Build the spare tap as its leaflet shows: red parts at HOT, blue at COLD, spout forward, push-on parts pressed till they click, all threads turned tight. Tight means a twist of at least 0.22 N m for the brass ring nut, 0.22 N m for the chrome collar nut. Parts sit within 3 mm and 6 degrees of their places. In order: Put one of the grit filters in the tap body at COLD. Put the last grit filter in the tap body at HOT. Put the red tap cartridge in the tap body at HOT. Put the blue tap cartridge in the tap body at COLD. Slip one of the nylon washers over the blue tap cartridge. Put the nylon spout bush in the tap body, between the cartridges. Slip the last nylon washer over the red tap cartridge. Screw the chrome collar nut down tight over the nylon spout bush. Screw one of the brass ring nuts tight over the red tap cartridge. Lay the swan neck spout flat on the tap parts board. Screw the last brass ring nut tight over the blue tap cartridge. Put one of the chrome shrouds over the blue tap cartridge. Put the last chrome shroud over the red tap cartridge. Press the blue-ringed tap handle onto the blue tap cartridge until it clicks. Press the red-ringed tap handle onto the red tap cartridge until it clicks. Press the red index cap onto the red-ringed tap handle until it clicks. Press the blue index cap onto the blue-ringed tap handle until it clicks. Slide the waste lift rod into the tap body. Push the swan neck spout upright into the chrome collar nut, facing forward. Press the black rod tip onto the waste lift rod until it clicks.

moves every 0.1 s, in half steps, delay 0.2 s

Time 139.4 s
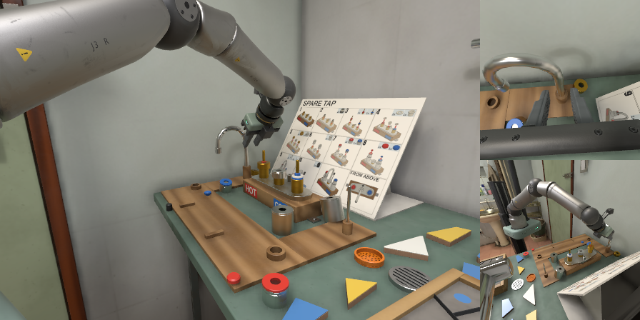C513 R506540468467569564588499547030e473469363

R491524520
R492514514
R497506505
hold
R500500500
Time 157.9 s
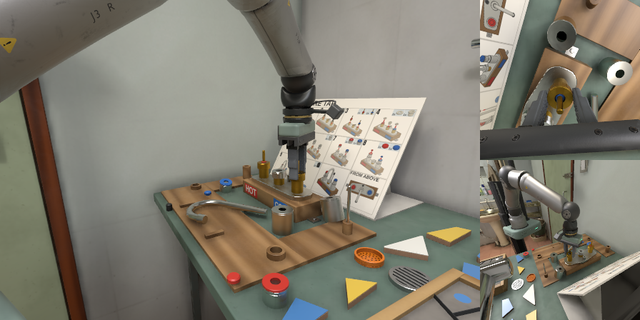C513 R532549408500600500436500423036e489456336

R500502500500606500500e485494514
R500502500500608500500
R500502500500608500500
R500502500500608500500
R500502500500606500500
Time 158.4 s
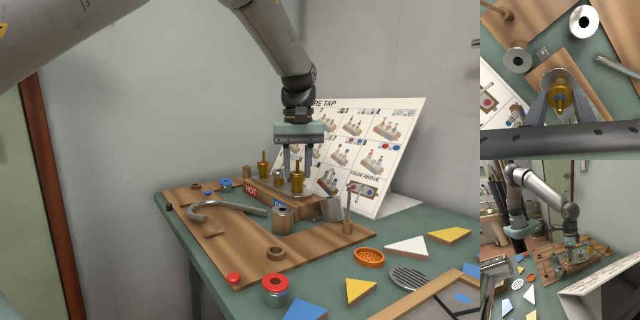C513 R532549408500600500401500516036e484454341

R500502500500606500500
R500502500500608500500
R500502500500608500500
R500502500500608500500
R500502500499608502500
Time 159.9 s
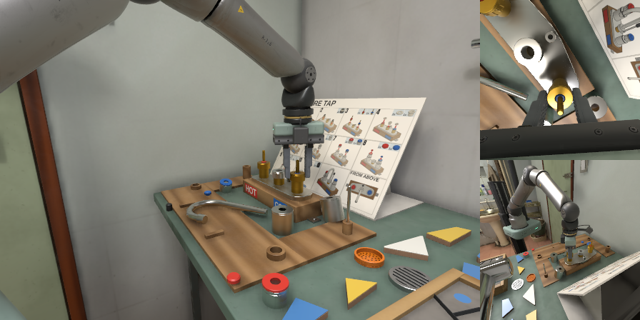C513 R532549408500600500597500477036e465455358

R500502500500536500509
R500500500500504500500
R500500500500458500500
R500500500500418500500
R500500500500400500500
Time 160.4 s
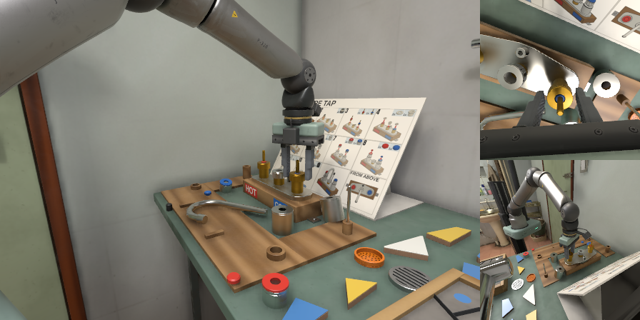C513 R532550408500600500582500442045e464456360

R500498500500398500500
R500498500500398500500
R500500500500398500500
R500502500500398500500
R500500500500400500500
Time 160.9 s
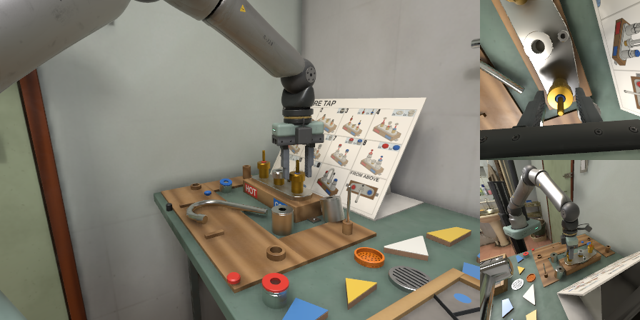C513 R532549408500600500596500528045e468454355

R500500500500400500500
R500500500500398500500
R500500500500398500500
R500498500500398500500
R500500500500400500500
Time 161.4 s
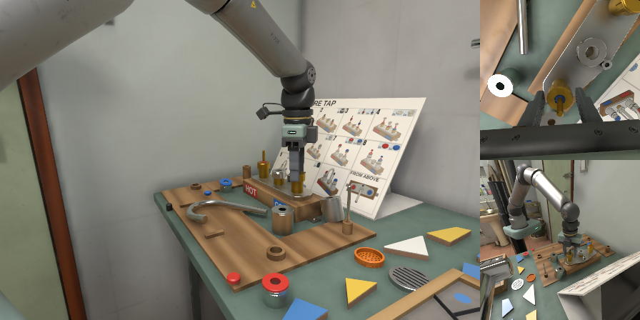C513 R532550408500600500530500595045e474453350

R500500500500400500500
R500500500499398502500
R500500500499398502500
R501502498500400500500
R501500498500400500500
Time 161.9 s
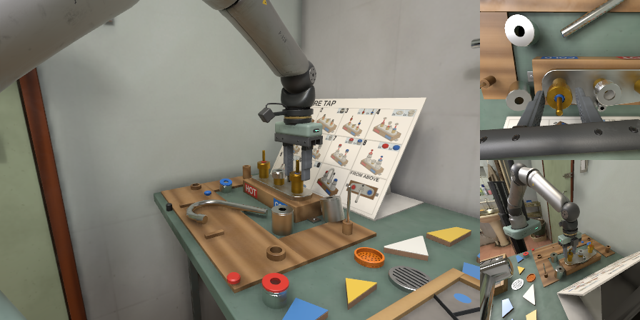C513 R532549408500600500437500578045e479453345

R500500500500398500500
R499500502500398500500e525508477
R498502499500398500500
R501502498500400500500
R500500500500400500500
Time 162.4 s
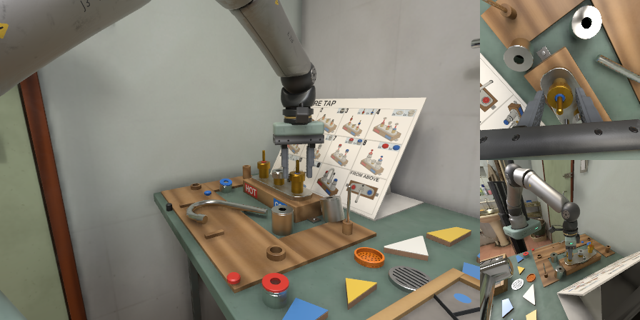C513 R532549408500600500402500481045e487455338

R500500500502398501500
R500500500502398501500
R500500500500398500500
R500500500500400500500
R500500500500400500500
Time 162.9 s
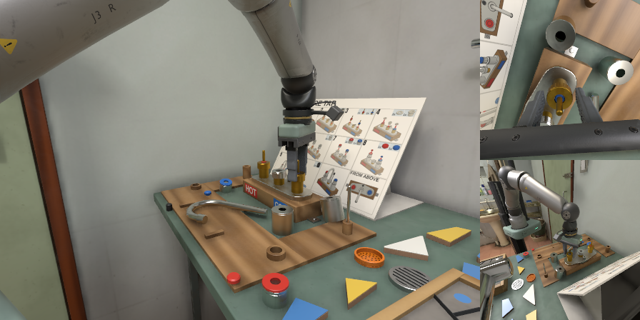C513 R532550407500600500452500412045e491457334

R500500500500398500500
R500500500500402500500
R502500501500426500500
R500500500500450500500
R500500500500476500500
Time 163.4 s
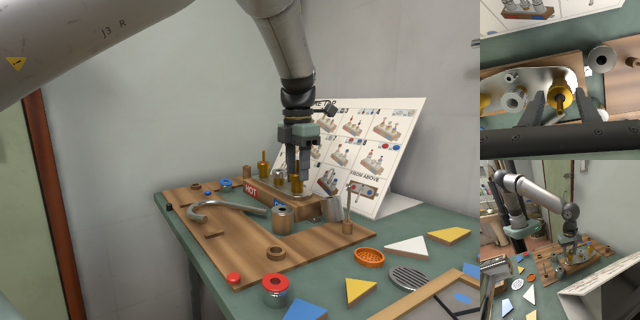C513 R532550408500600500544500410045e496461331

hold
R499500502500500500500
R498500499500500500486
hold
hold
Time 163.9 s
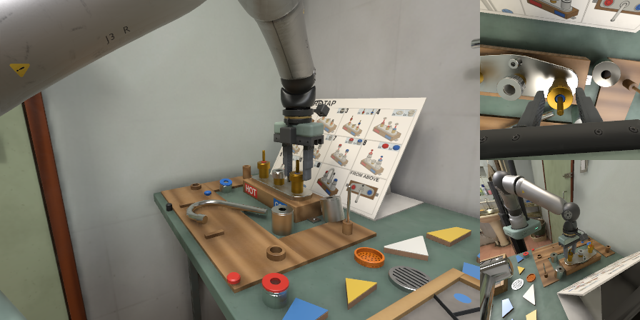C513 R532549408500600500564500423045e497462330

hold
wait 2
R500500500500546500500
R500500500500592500500e488490509
R500500500500606500500
R500500500500608500500
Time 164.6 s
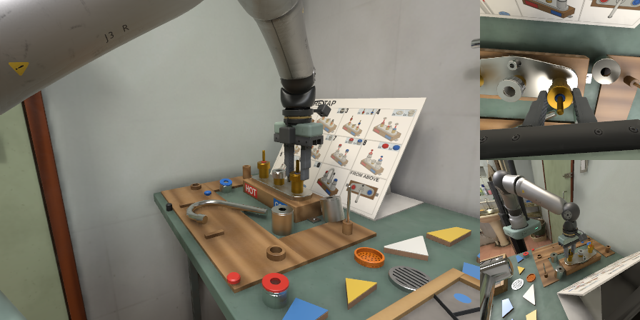C513 R532550408500600500552500415036e496461330

R500500500500608500500
R500500500500608500500
R500500500500608500500
R500500500498608499500
R500500500498608499500
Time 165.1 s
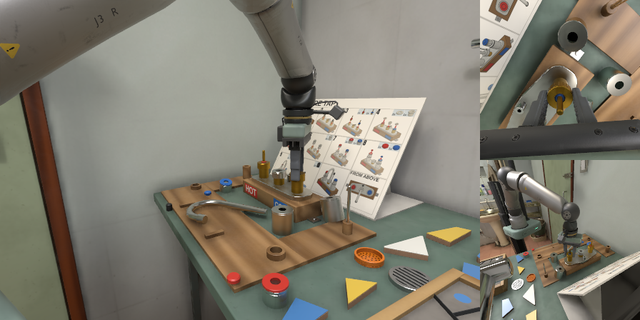C513 R532550408500600500445500417036e490456336

R500500500500606500500
R500500500500606500500
R500500500500608500500
R500500500500608500500
R500500500500608500500e484496516
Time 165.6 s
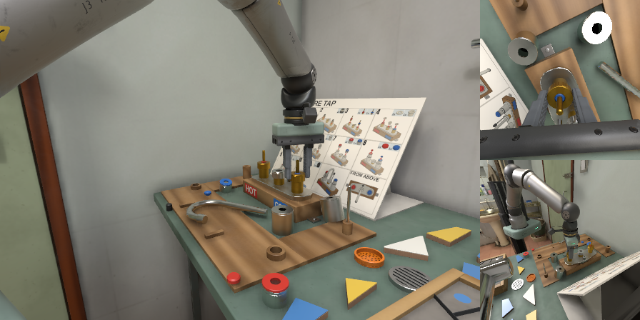C513 R532550408500600500400500495036e485454340

R498500499500608500500
R498500499500606500500
R498500499499606502500
R498500499499608502500
R498500499500608500500
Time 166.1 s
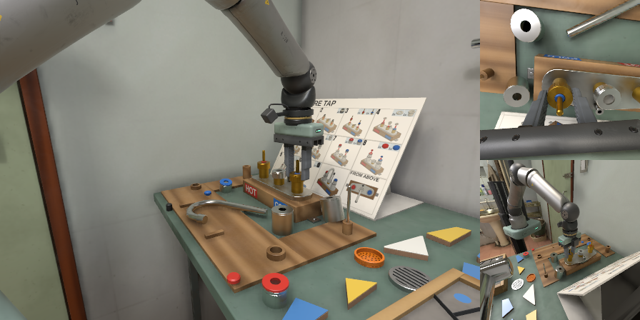C513 R532550408500600500454500589036e478453346

R498500499500608500500
R500500500499608502500
R500500500499606502500
R500500500498606499500
R500500500498608499500
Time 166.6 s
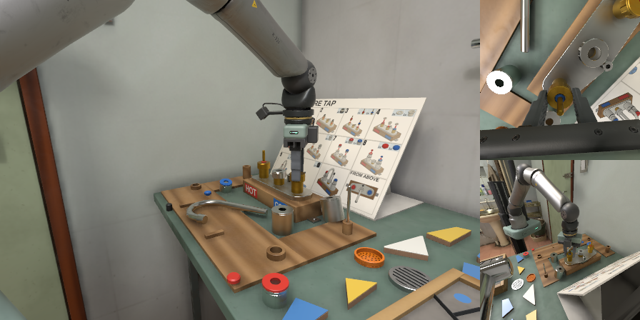C513 R532550408500600501544500590036e473453351

R499500502500608500500
R499500502500606500500
R500500500500606500500
R500500500500604500500
R500500500500588500500
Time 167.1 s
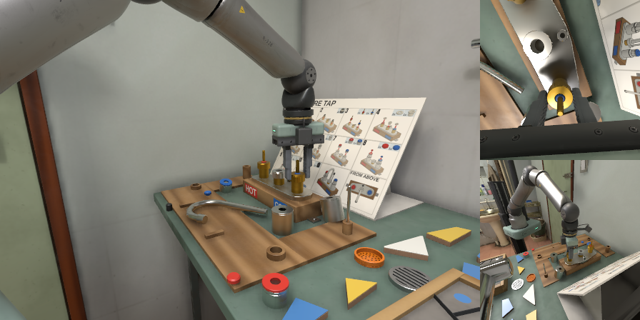C513 R532550407500600500600500508036e467455357

R500500500500564500510
R500500500500534500509
R500500500500512500500
hold
R500502500500492500500
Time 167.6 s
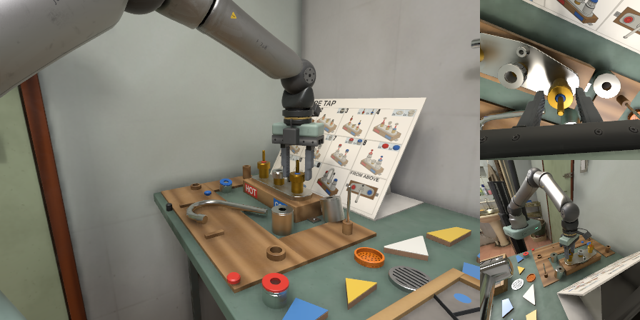C513 R532550408500600500581500441045e463456361

R500502500500454500500e514494487
R500500500500414500500
R501498498500398500500
R500500500500396500500
R500500500500396500500
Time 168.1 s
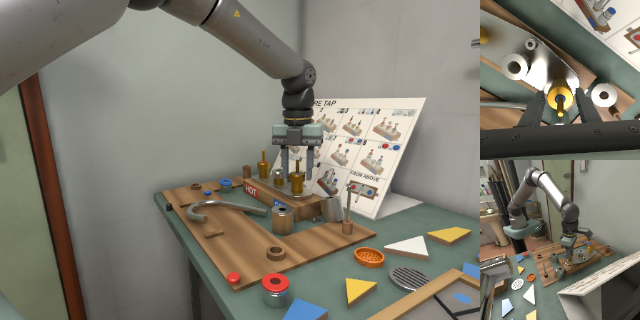C513 R532550408500600500596500471045e465455358

R500500500500396500500
R500500500500394500500
R500500500500394500500
R500500500500396500500
R500500500500396500500
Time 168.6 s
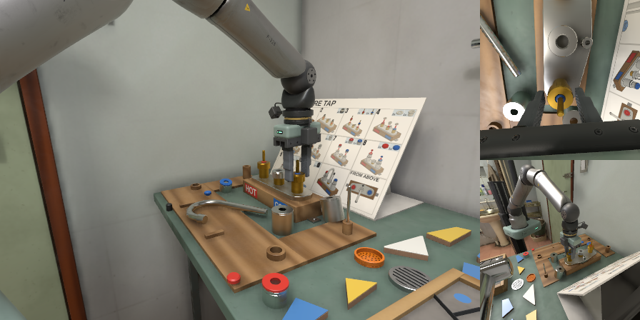C513 R532550408500600500575500566045e471453353

R500500500500394500500
R500500500500396500500
R500500500500396500500
R500500500499396502500
R500500500499396502500
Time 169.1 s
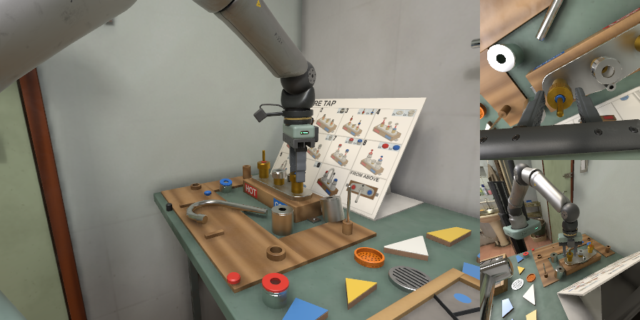C513 R532550408500600500484500599045e476453348

R500500500500396500500
R500500500500396500500e526504476
R500500500500396500500
R501500498500394500500
R498500499500394500500
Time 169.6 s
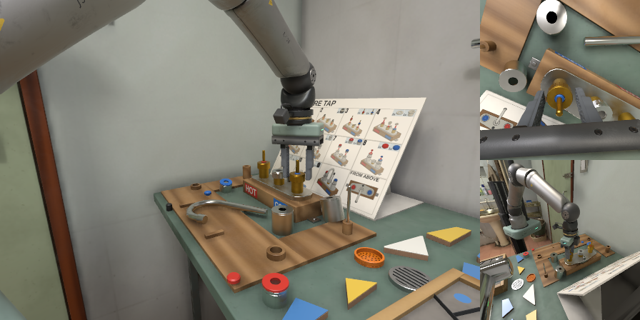C513 R532550408500600500408500539045e483454342

R500500500500396500500
R500500500500396500500
R500500500500396500500
R500502500500398500500
R500502500500418500500
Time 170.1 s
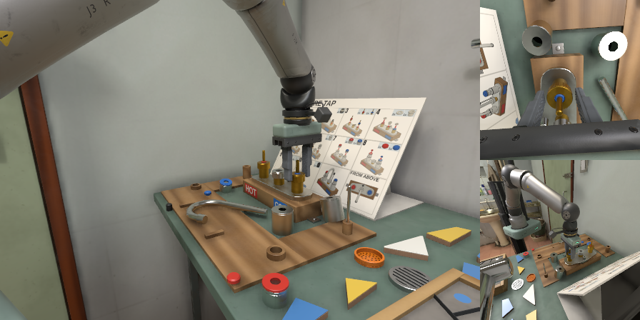C513 R532550408500600500418500442045e488456337

R500500500500440500500
R500498500500468500500
hold
hold
R500500500500500500487
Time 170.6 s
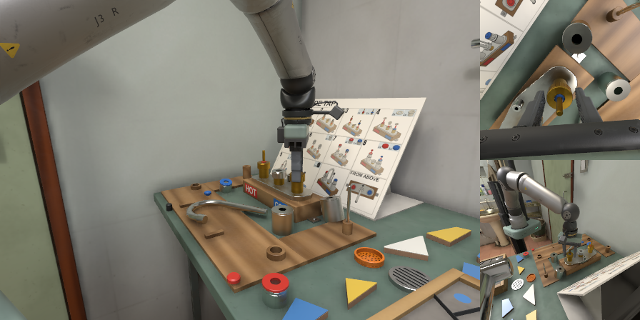C513 R532550408501600500472500404045e492458334

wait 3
R500500500500500500495
hold
hold
R500500500500546500500
R500502500500592500500
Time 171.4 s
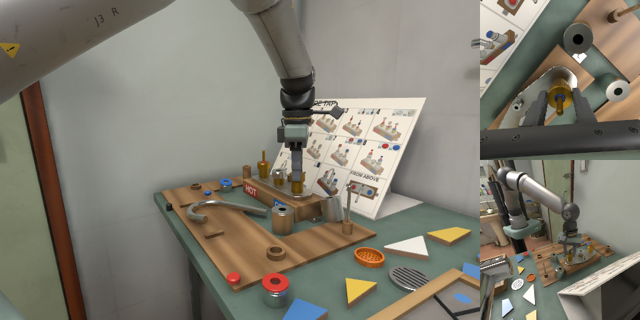C513 R532550408501600500473500404036e492458334

R500502500500604500500
R500502500500606500500
R500502500500606500500
R500502500500606500500e485494514
R500502500500606500500
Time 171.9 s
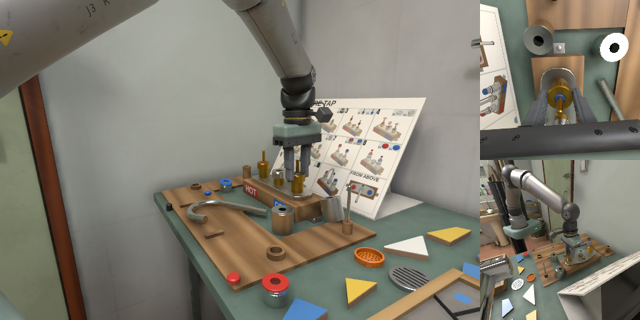C513 R532550408500600500409500458036e488455338

R500502500500606500500
R500502500500606500500
R500502500500606500500
R500502500500604500500
R500502500499606502500
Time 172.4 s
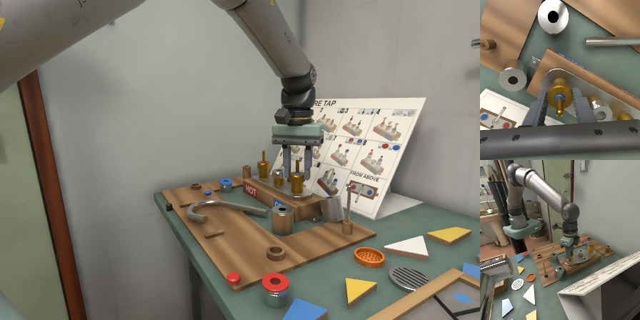C513 R532550408500600500417500555036e482453342

R500502500499606502500
R500502500500606500500
R500502500500606500500
R500502500500606500500
R500502500498606499500
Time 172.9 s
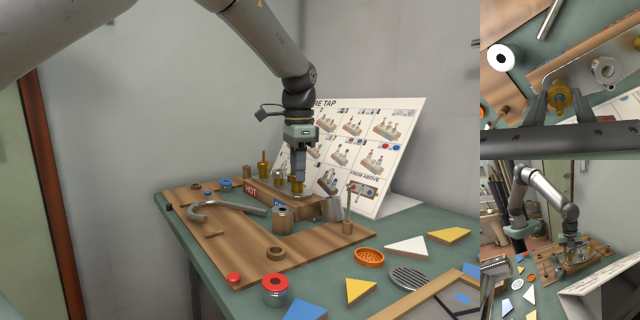C513 R532550408499600500514500599036e475453349

R500502500498606499500
R500502500500606500500
R500502500500606500500
R500502500500606500500
R500502500500606500500
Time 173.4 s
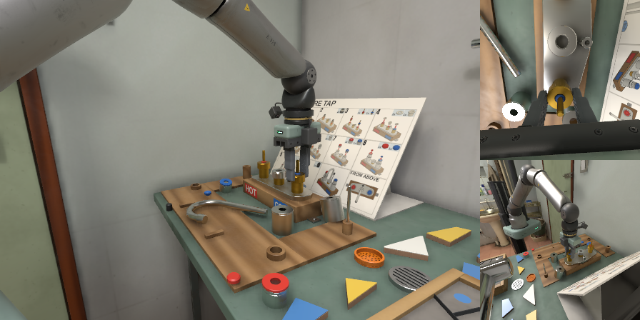C513 R532550408500600501592500540036e469454355

R500502500499606502500e485510517
R500502500499600502500
R500500500500578500500
R500500500500552500510
R500500500500526500509
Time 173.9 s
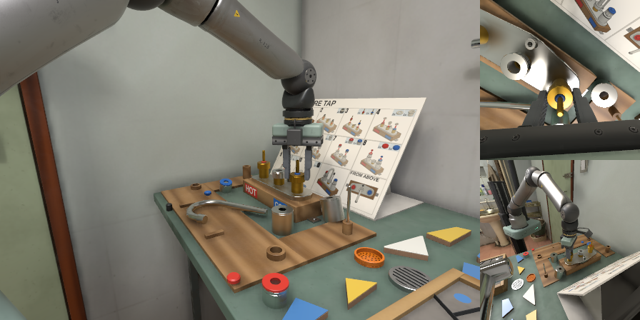C513 R532550408500600501589500455036e465455359

hold
hold
R500500500498492499500
R500500500500456500500
R500500500500416500500
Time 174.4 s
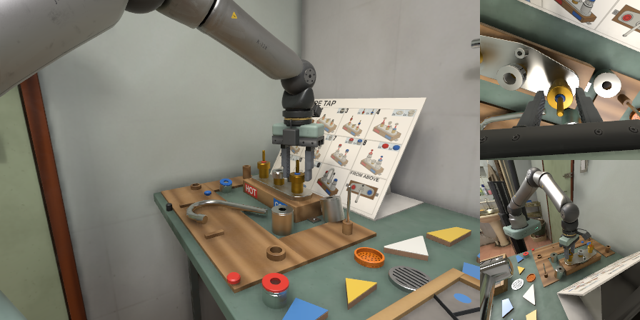C513 R532550407500600500582500442045e463456360

R501500498500400500500
R500500500500396500500
R502500501500396500500
R499500502500398500500
R500500500500398500500
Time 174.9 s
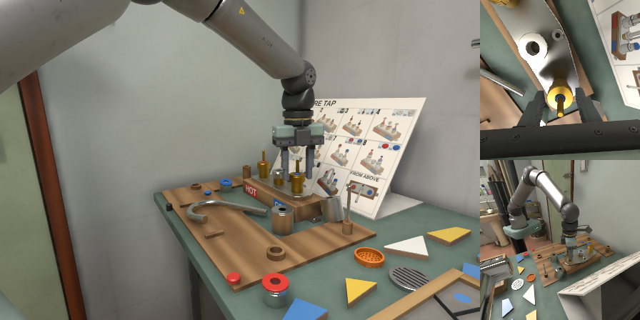C513 R532550407500600500598500520045e467454356

R500500500500396500500
R500500500500398500500
R500500500500398500500
R500500500500396500500
R500500500500398500500
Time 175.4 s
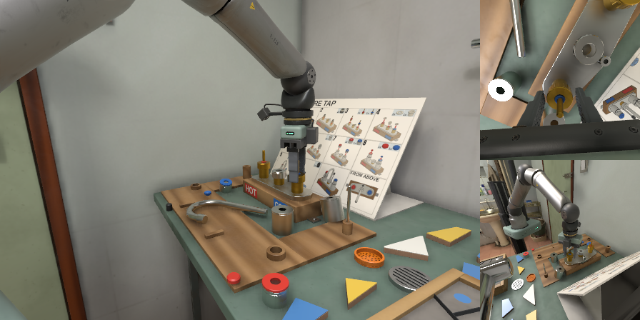C513 R532550408500600500537500593045e473453351

R500500500500398500500
R500500500500398500500e528504477
R500500500499396502500
R501500498500396500500
R500500500500398500500
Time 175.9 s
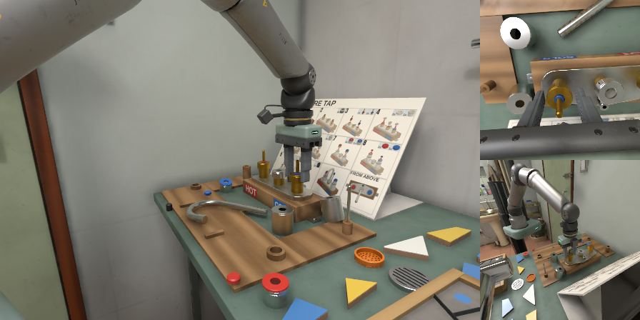C513 R532550408500600500442500582045e479453345

R498500499500398500500
R500500500500398500500
R500500500500402500500
R500500500500424500500
R500500500500450500500
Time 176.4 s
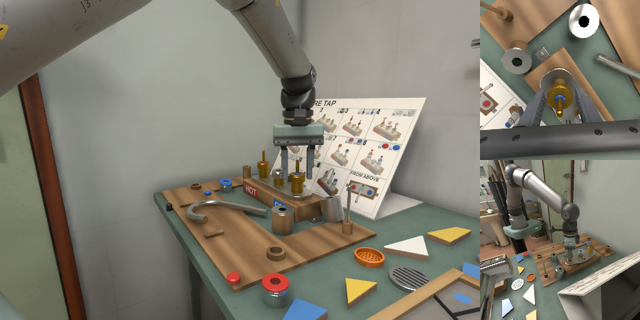C513 R532550408500600500400500496045e485454340

R500500500500474500500
hold
hold
R500500500500502500481
hold
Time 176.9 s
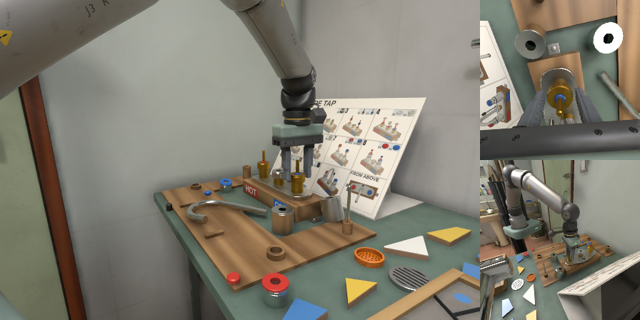C513 R532550408500600500407500464045e487455338

hold
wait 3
R500500500500546500500
R500500500500592500500
R500500500500606500500
R500500500500602500500
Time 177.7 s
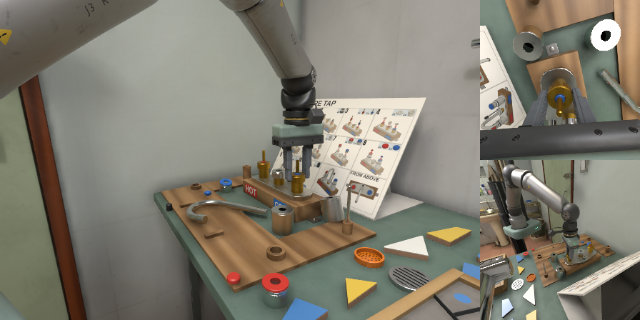C513 R532550408500600500401500489035e485454340

R500500500500580500500
R500500500500556500500
R500500500500542500500
R500500500499538502500
R500500500499536502500
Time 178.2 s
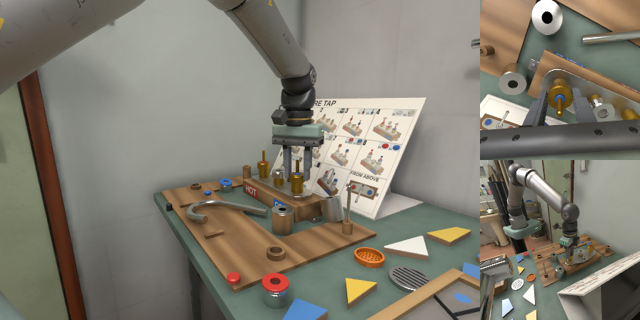C513 R532550408500600500420500560035e481453344

R500500500500536500500
R500500500500536500500
R500500500500536500500
R500500500500534500500
R500500500500534500500
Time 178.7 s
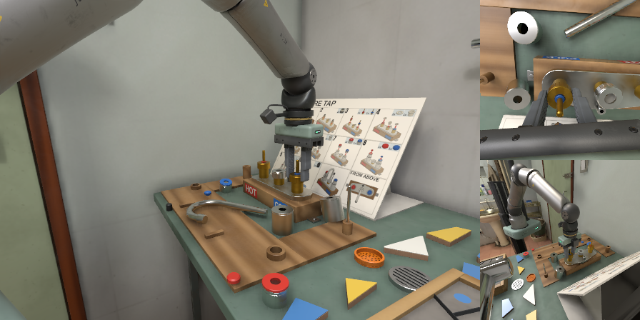C513 R532550408500600500443500582035e479453346

R500500500500536500500
R500500500500536500500
R500500500500526500500e500498500
R500500500500516500500
R500500500500514500500
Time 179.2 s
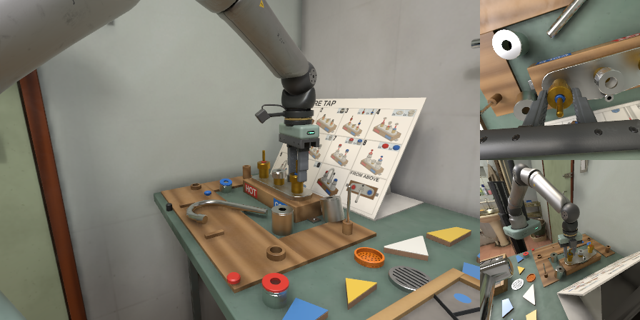C513 R532550408500600500476500597035e477453347

R500500500500514500500
R500500500500500500500
hold
hold
hold
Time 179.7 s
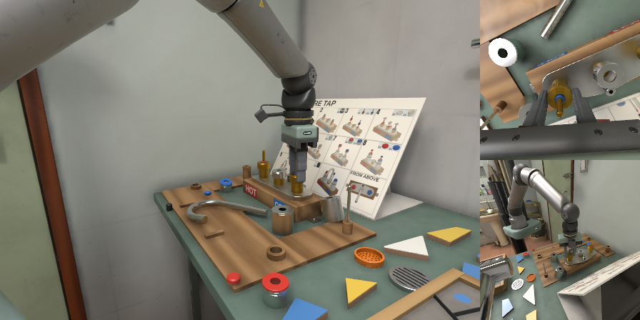C513 R532550408500600500484500599035e477453347

hold
R500500500500504500500
R500500500500508500500
R500500500500508500500
R500500500500506500500
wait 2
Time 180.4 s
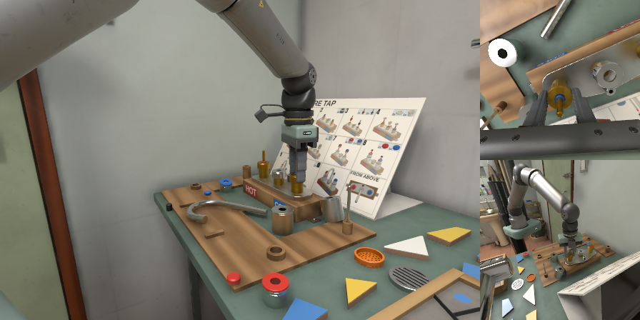C513 R532550408500600500485500599035e477453347

R500500500500504500510
hold
hold
hold
hold
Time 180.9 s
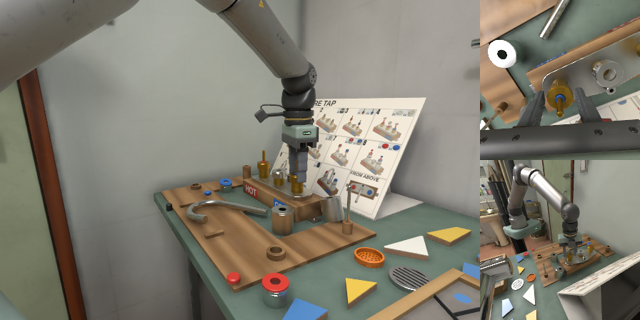C513 R532550408500600500487500599045e477453348

hold
R500482500
R500460500
R500436500
R507428495498504499500
R531448479494522490500
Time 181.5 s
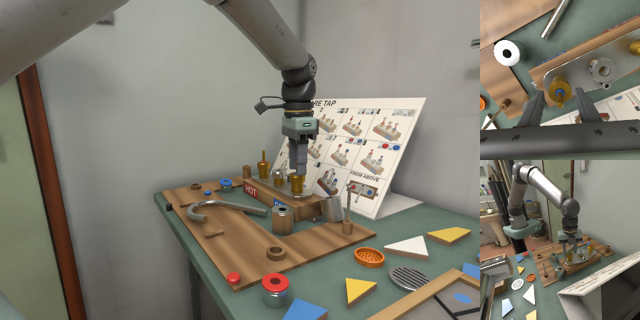C513 R532544408500600500487500599045e476451347

R555482461490544482500
R559520458484554479500
R550550462483556478515
R534568474482556480500
R520568482481550484500
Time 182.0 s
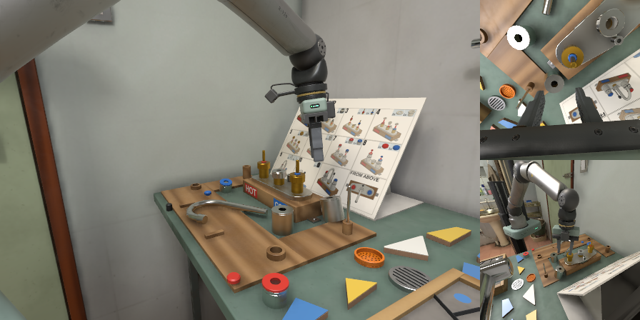C513 R543539400511599489521509597045e473450348

R511556490487530490500
R505536496493512496500
R502516497498504499500
R500506500
hold
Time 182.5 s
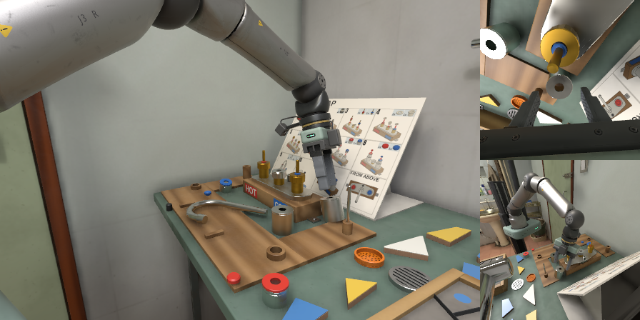C513 R548553396515595473551516584060e474463358

hold
R500516496
R502530489
R505538487499500502500
R505538487
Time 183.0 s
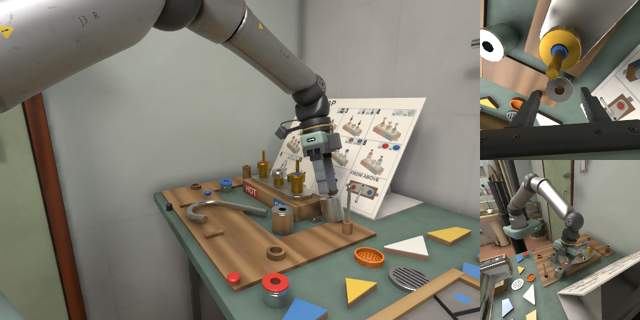C513 R548555395515595473551516584060e475463358

R505532491
R503520495
R501510498
hold
hold
